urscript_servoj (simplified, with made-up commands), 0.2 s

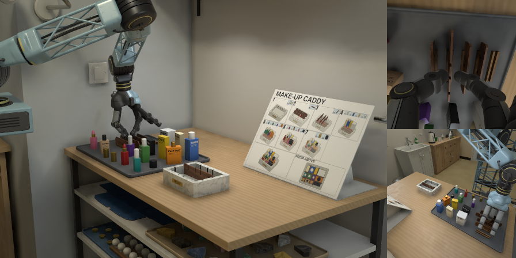R joints 28 66 68 117 -83 60 79, 621 214 65, 9 1 -100, 99 9 9, 8, tips 0 -17 175, 30 125 157, 0 14 177, -30 125 157. Torso joints 531. Camera -156 -1680 544, 48 85 -22, 87 -50 -1
servoj([0.4932, 1.1602, 1.1922, 2.0411, -1.4401, 1.0459, 1.3728])
rq_move(241)
set_thumb([0.000, -0.017, 0.175])
set_index([0.030, 0.125, 0.157])
set_middle([0.000, 0.014, 0.177])
set_ring([-0.030, 0.125, 0.157])
set_torso([0.531])

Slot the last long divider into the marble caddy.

servoj([0.4865, 1.1673, 1.1775, 2.0389, -1.4524, 1.0364, 1.3795])
rq_move(254)
set_thumb([0.000, -0.014, 0.175])
set_index([0.030, 0.123, 0.159])
set_middle([0.000, 0.012, 0.177])
set_ring([-0.030, 0.123, 0.159])
